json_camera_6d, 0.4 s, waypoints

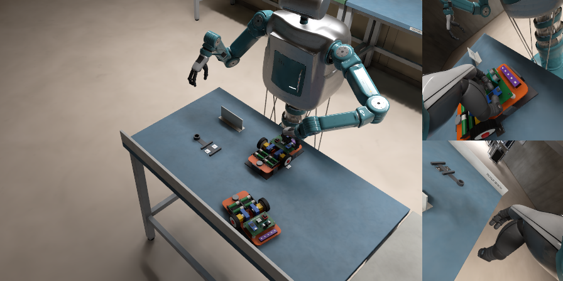R -60 -310 2145, 0 72 69, -74 47 -48, 62, tips 15 8 124, 24 85 125, 6 86 125. L 357 26 1887, 3 74 67, 67 49 -56, 7, tips 18 -31 106, 19 -62 108, 6 -45 63. Base. Camera 1389, 0 -72 -69
{"right": {"position": [-0.060, -0.310, 2.145], "rotation": [0.673, 0.510, -0.535, -0.739, 0.469, -0.483], "gripper": 0.062, "thumb": [0.015, 0.008, 0.124], "index": [0.024, 0.085, 0.125], "middle": [0.006, 0.086, 0.125]}, "left": {"position": [0.357, 0.026, 1.887], "rotation": [0.742, -0.468, 0.480, 0.670, 0.487, -0.561], "gripper": 0.007, "thumb": [0.018, -0.031, 0.106], "index": [0.019, -0.062, 0.108], "middle": [0.006, -0.045, 0.063]}, "base": [0.000, 0.000, 0.000]}

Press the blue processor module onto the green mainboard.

{"right": {"position": [-0.060, -0.310, 2.145], "rotation": [0.673, 0.511, -0.535, -0.740, 0.469, -0.483], "gripper": 0.062, "thumb": [0.015, 0.008, 0.124], "index": [0.024, 0.085, 0.125], "middle": [0.006, 0.086, 0.125]}, "left": {"position": [0.357, 0.030, 1.891], "rotation": [0.817, -0.399, 0.416, 0.576, 0.584, -0.572], "gripper": 0.000, "thumb": [0.019, -0.038, 0.102], "index": [0.020, -0.054, 0.104], "middle": [0.006, -0.045, 0.063]}, "base": [0.000, 0.000, 0.000]}
